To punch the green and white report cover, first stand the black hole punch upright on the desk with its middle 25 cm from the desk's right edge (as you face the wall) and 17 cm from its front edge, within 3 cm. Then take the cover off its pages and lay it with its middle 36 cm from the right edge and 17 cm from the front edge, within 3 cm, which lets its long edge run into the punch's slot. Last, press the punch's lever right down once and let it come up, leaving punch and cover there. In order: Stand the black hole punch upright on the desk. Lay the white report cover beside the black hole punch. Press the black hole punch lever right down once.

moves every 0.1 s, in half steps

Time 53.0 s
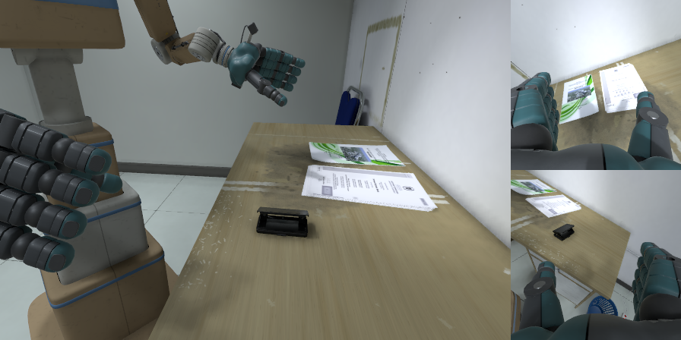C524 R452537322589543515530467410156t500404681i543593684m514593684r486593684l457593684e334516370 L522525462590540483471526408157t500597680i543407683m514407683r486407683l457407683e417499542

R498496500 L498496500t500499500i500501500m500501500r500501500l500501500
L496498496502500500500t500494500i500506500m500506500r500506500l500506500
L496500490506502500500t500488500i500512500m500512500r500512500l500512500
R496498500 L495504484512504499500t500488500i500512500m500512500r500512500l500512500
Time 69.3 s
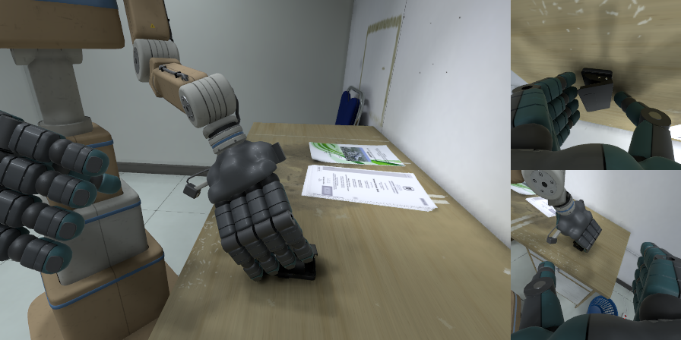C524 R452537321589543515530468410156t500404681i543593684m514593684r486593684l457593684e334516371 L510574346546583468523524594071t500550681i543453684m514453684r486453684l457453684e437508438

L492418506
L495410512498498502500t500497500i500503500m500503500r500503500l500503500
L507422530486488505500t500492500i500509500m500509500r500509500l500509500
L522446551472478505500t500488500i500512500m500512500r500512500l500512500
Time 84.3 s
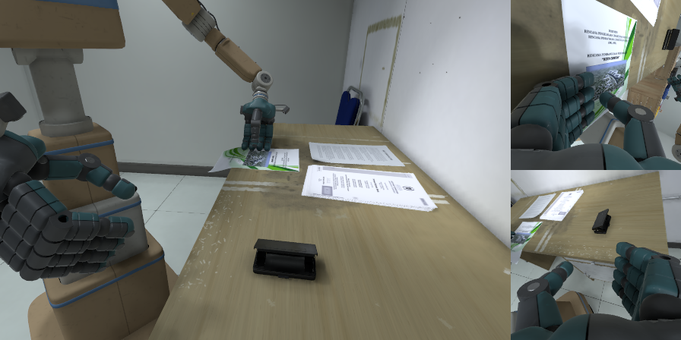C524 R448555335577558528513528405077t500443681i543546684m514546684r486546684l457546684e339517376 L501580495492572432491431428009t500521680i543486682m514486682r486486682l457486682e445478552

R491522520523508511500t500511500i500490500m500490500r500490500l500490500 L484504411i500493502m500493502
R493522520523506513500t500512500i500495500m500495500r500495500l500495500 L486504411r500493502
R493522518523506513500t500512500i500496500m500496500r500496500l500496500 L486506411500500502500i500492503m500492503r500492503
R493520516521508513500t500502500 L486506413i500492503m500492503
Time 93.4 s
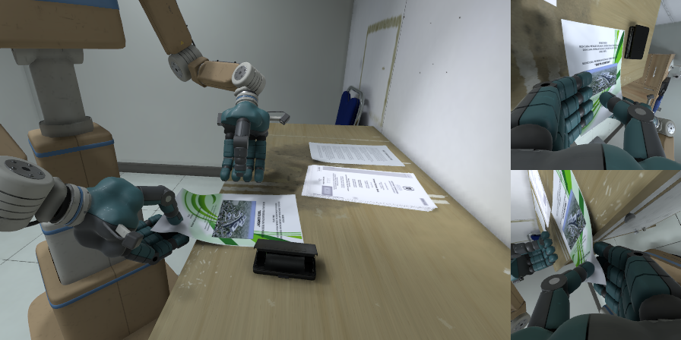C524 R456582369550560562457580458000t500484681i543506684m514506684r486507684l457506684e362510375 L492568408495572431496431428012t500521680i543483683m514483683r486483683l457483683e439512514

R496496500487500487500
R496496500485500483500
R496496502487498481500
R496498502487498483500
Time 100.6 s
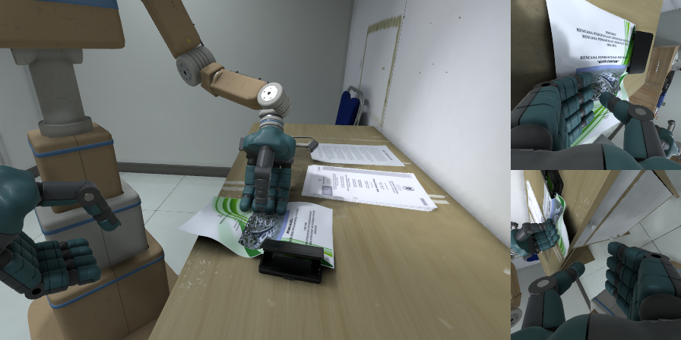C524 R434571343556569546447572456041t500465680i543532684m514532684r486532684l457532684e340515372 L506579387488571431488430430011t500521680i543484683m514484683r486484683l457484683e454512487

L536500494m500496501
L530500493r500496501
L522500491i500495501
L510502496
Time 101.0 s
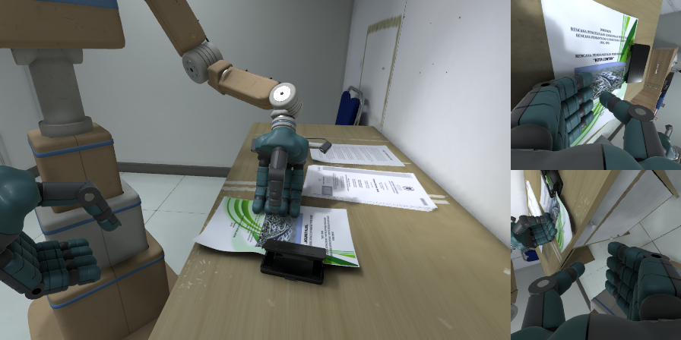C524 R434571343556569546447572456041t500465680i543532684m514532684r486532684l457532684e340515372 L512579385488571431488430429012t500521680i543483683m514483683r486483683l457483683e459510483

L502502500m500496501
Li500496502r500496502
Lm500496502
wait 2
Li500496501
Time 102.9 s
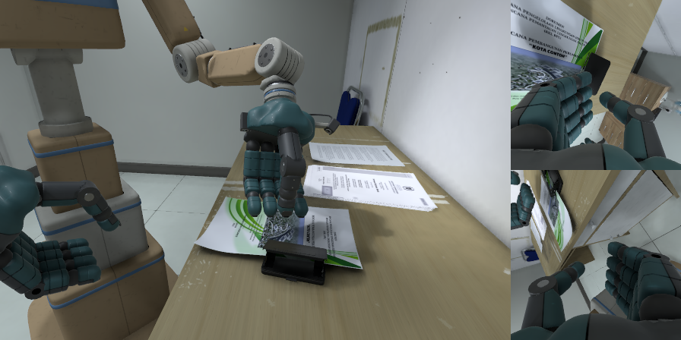C524 R434571343556569546447572456041t500465680i543532684m514532684r486532684l457532684e339516372 L511560351501580441524442422013t500521680i543482684m514482684r486482684l457482684e458508458

L490486414510472510500
L493490430508476508500
L494498448506482504500
L495510470504490502500
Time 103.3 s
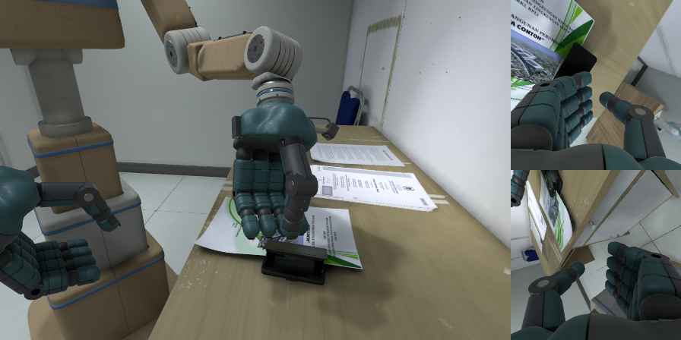C524 R434571343556569546447572456041t500465680i543532684m514532684r486532684l457532684e339516372 L509559337505584446539449424013t500521680i543482684m514482684r486482684l457482684e457501442

L495520486
L498514500
L498502502
hold
hold
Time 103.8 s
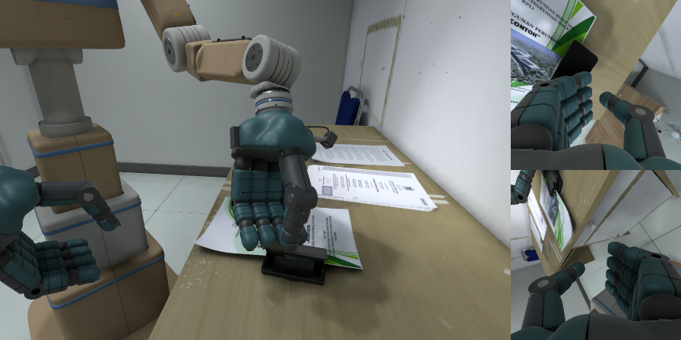C524 R434571343556569546447572456041t500465680i543532684m514532684r486532684l457532684e339516372 L509562335506584446540449424013t500521680i543482684m514482684r486482684l457482684e457500439

hold
hold
L498496504
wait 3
L496504502
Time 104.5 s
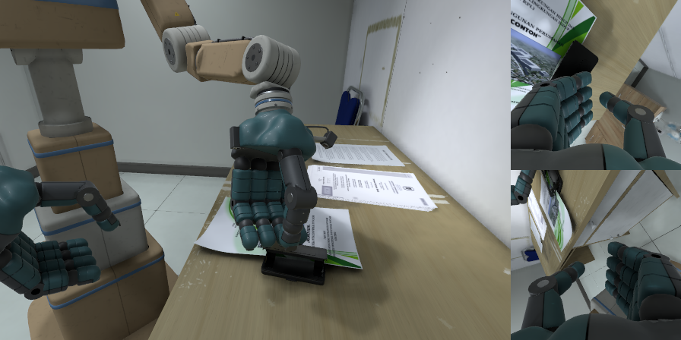C524 R434571343556569546447572456041t500465680i543532684m514532684r486532684l457532684e339516372 L509562336506584446540449424013t500521680i543482684m514482684r486482684l457482684e457500439

L492512502498500498500
L492514500
L494514500
L494514500
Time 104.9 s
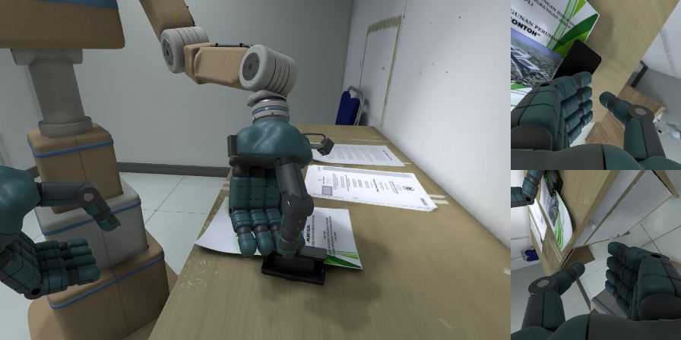C524 R434571343556569546447572456041t500465680i543532684m514532684r486532684l457532684e339516372 L508566335506584446540448424013t500521680i543482683m514482683r486482683l457482683e456501439

L494514504
L490510510
L487508519
L485506523
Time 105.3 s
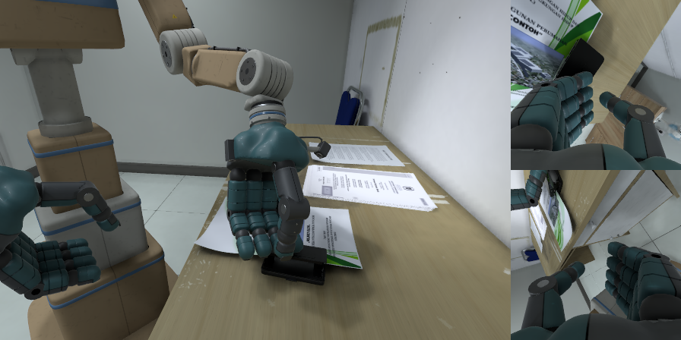C524 R434571343556569546447572456041t500465680i543532684m514532684r486532684l457532684e339516372 L507567336507584445539447425011t500521680i543484683m514484683r486484683l457484683e454502440

L487504523i500497501
L491504514
L494504508m500497501
Li500496501
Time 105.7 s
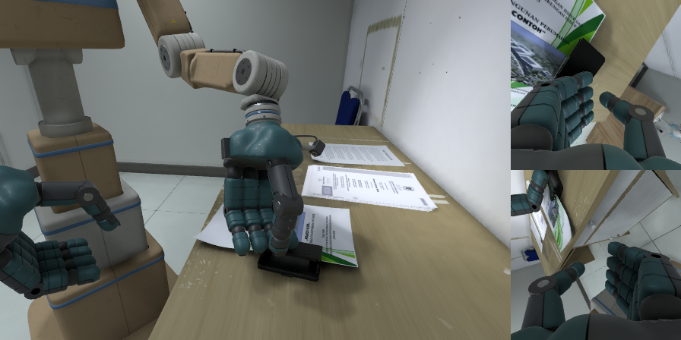C524 R434571343556569546447572456041t500465680i543532684m514532684r486532684l457532684e339516372 L506567339507583445539447425011t500521680i543484683m514484683r486484683l457484683e453504443

hold
L496506506m500496501
L496514506i500495501
L496522506m500495501
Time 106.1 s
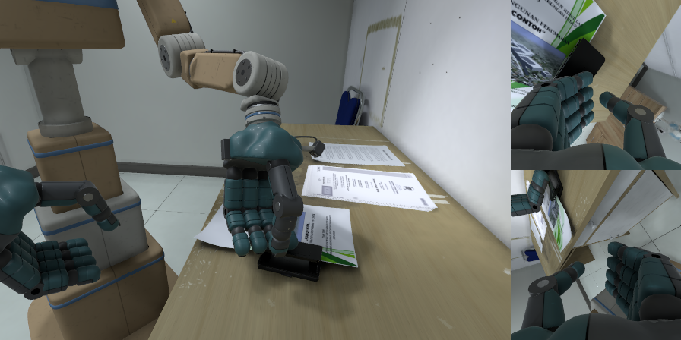C524 R434571343556569546447572456041t500465680i543532684m514532684r486532684l457532684e339516372 L506568339507583445539447425011t500521680i543484683m514484683r486484683l457484683e453504442

L496528506i500494502m500497501
L498532508m500497501
L498536510m500497501
L498542510i500491503
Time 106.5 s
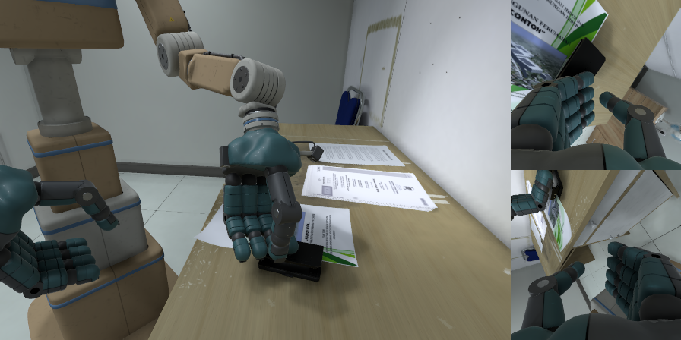C524 R433571343556569546447572456041t500465680i543532684m514532684r486532684l457532684e339515372 L506571338508583446538447424009t500521680i543486682m514486682r486486682l457486682e453503441

Li500490504
Li500488504
Li500487504m500495502
Li500486505
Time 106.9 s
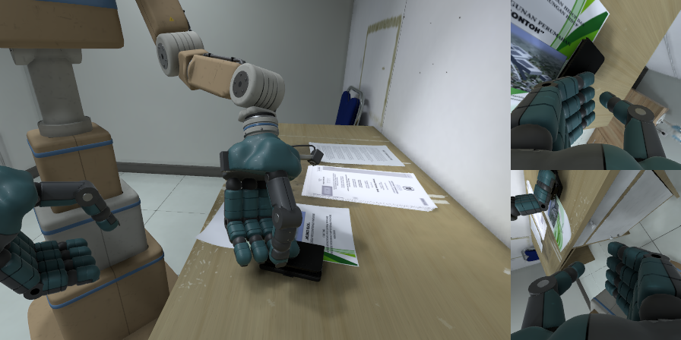C524 R433571343556569546447572456041t500465680i543532684m514532684r486532684l457532684e340515372 L506572338509583446538446425008t500521680i543487681m514487681r486487681l457487681e453503441

L495526512i500485505
L495530512i500484505
L495534512i500483506
Li500482506
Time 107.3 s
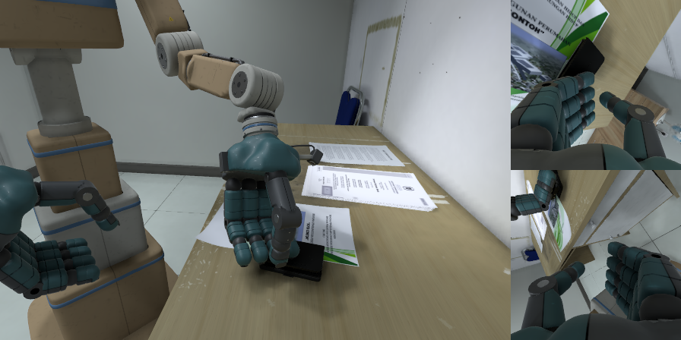C524 R433571343556569546447572456041t500465680i543532684m514532684r486532684l457532684e340515371 L506572338510583446538446425008t500521680i543487681m514487681r486487681l457487681e452503441

Li500481506
Li500479506
Li500478507
Li500477507
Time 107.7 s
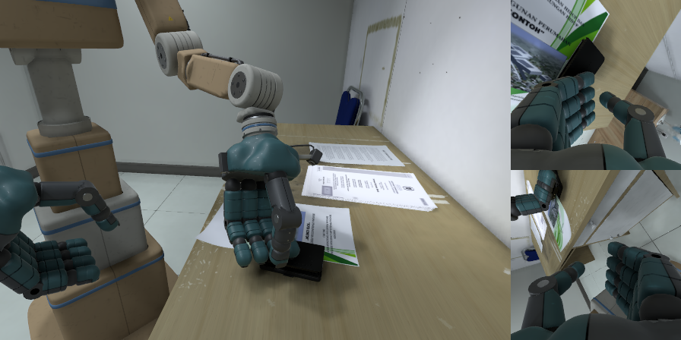C524 R433571343556569546447572456041t500465680i543532684m514532684r486532684l457532684e340515371 L506572338511583446538446425008t500521680i543487681m514487681r486487681l457487681e452503441

L495522512i500476507
L495508512i500475507
L495490512i500474507
L493470514i500475507
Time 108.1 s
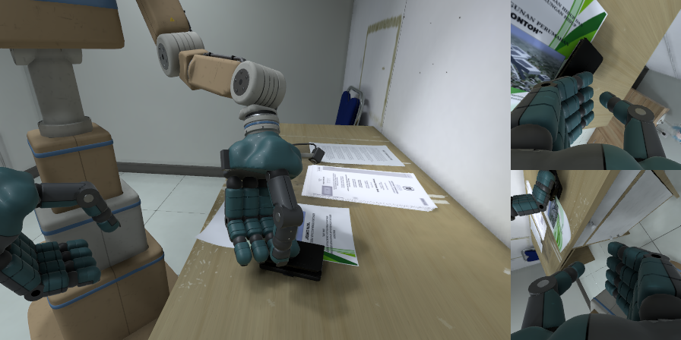C524 R434571342556569546447572456041t500465680i543532684m514532684r486532684l457532684e340515371 L506570338509584446538447424012t500521680i543484683m514484683r486484683l457484683e453504441

L493452516i500476506
L495444518
L497434520498502502500i500492502
L499426522t500503501i500499500m500501499r500501499l500501499
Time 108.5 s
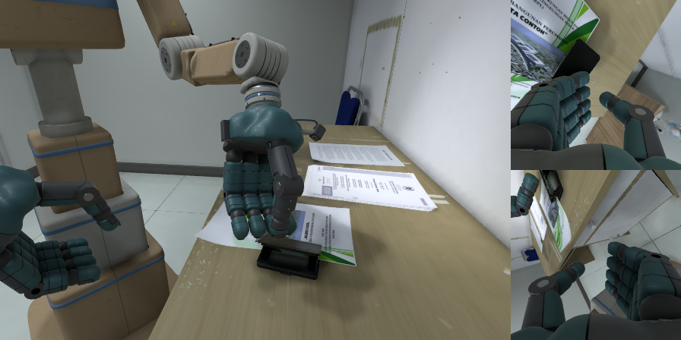C524 R434571343556569546447572456041t500465680i543532684m514532684r486532684l457532684e339516372 L506559341507584446539447424017t500521680i543478685m514478685r486478685l457478685e453506445

L497432532496504498500t500508501i500495499m500496499r500496499l500496499
L496440542494506494500t500514500i500490499m500490499r500490499l500490499
L496446546494506492500t500518500i500485499m500485499r500485499l500485499
L496448544494506494500t500518499i500484499m500484499r500484499l500484499
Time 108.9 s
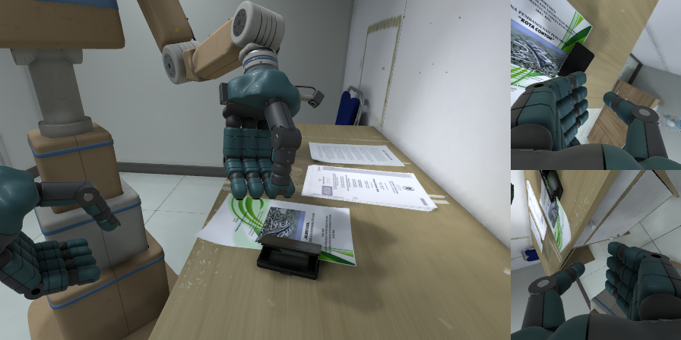C524 R434571343556569546447572456041t500465680i543532684m514532684r486532684l457532684e339516372 L506546349509581442534443425035t500531681i543470684m514470684r486470684l457470684e452509453

L498454540494504494500t500514500i500489500m500489500r500489500l500489500
L498456536494504494500
L495460532496504496500
L495464532496504496500
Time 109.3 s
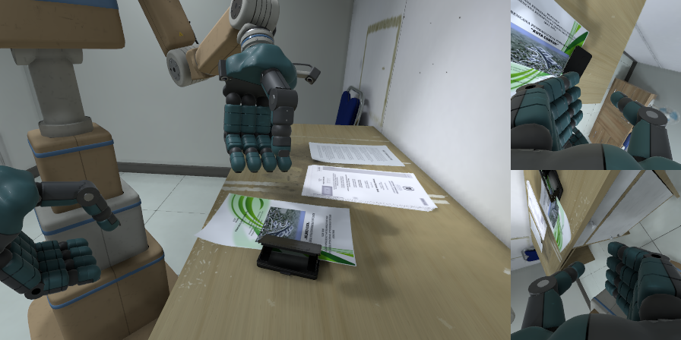C524 R434571343556569546447572456041t500465680i543532684m514532684r486532684l457532684e339516372 L505537357510578439530439427058t500543681i543460684m514460684r486460684l457460684e453511462

L497466528496504496500t500501500
L497470526496504496500
L499480514
hold
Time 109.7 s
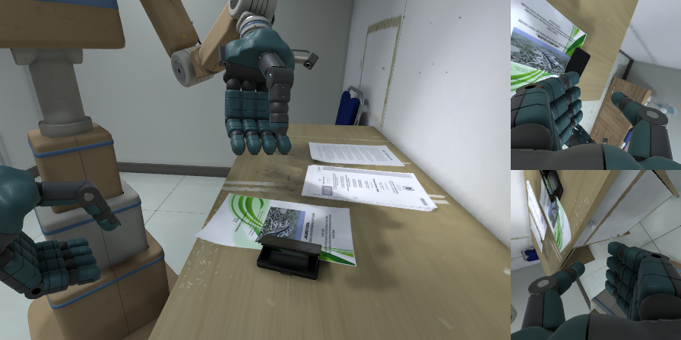C524 R434571343556569546447572456041t500465680i543532684m514532684r486532684l457532684e339516372 L505531362511576436526436428059t500544681i543459684m514459684r486459684l457459684e454511467

hold
hold
hold
L496496502
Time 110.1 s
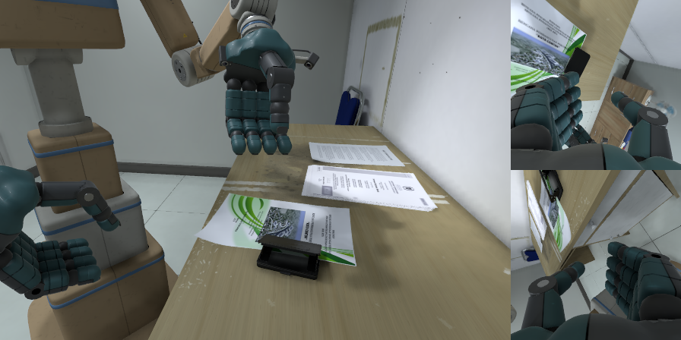C524 R434571343556569546447572456041t500465680i543532684m514532684r486532684l457532684e339516372 L505531361511576436526436428059t500544681i543459684m514459684r486459684l457459684e454511467

hold
hold
hold
hold
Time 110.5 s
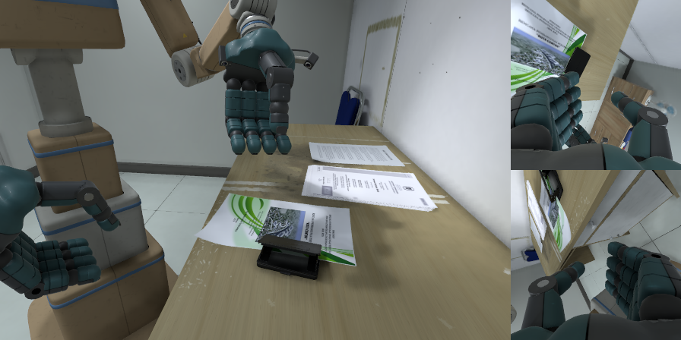C524 R434571343556569546447572456041t500465680i543532684m514532684r486532684l457532684e339516372 L505531362511576436526436428059t500544681i543459684m514459684r486459684l457459684e454511467

hold
hold
hold
hold
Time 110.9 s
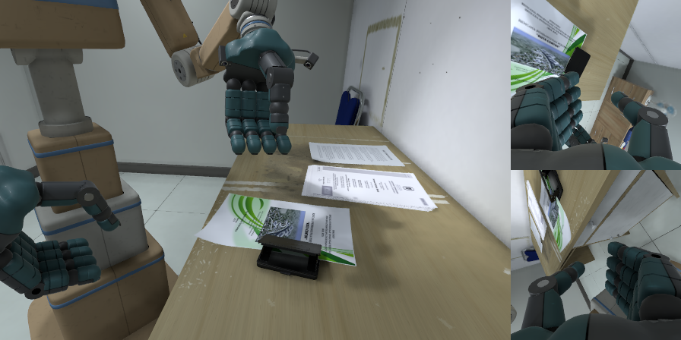C524 R434571343556569546447572456041t500465680i543532684m514532684r486532684l457532684e339516372 L505531362511576436526436428059t500544681i543459684m514459684r486459684l457459684e454511467

done
